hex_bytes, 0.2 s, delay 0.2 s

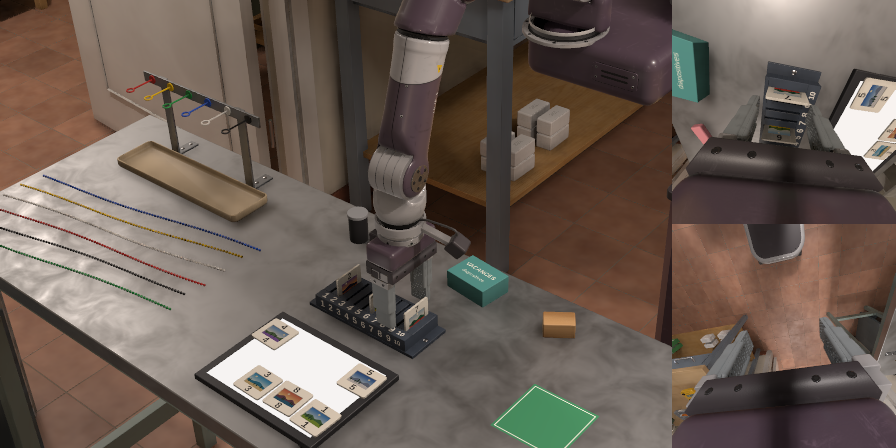R 206 758 1895, 0 100 0, -68 0 -73, 94. L 26 996 1253, -1 100 1, -68 0 -73, 66. Camera 1043, -4 56 83, 100 7 0

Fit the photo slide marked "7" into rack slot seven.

8008008008008008000008227FF7FF8008008004D6
